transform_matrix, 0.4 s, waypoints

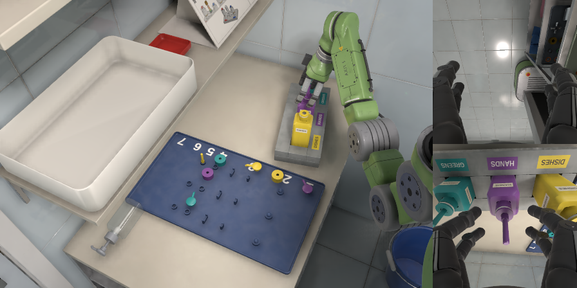R 465 -576 1003, 26 7 -96, -26 97 0, 67, tips 18 -41 147, 18 41 147, -18 41 147, -18 -41 147. L 468 359 883, 0 0 -100, 0 -100 0, 126, tips 18 74 147, 18 -74 147, -18 -74 147, -18 74 147. Base. Camera 189 321 1873, 37 -52 -77, -86 -51 -7
right matrix: -0.933 -0.255 0.255 0.465 -0.245 0.967 0.071 -0.576 -0.265 0.003 -0.964 1.003; gripper: 0.067; thumb: 0.018 -0.041 0.147; index: 0.018 0.041 0.147; middle: -0.018 0.041 0.147; ring: -0.018 -0.041 0.147
left matrix: 1.000 -0.001 -0.001 0.468 -0.001 -1.000 0.002 0.359 -0.001 -0.002 -1.000 0.883; gripper: 0.126; thumb: 0.018 0.074 0.147; index: 0.018 -0.074 0.147; middle: -0.018 -0.074 0.147; ring: -0.018 0.074 0.147
base: 0.000 0.000 0.000

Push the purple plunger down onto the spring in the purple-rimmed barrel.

right matrix: -0.958 -0.255 0.131 0.461 -0.253 0.967 0.037 -0.577 -0.136 0.002 -0.991 0.980; thumb: 0.018 -0.042 0.147; index: 0.018 0.042 0.147
left matrix: 1.000 -0.001 0.000 0.468 -0.001 -1.000 0.001 0.359 0.000 -0.001 -1.000 0.884
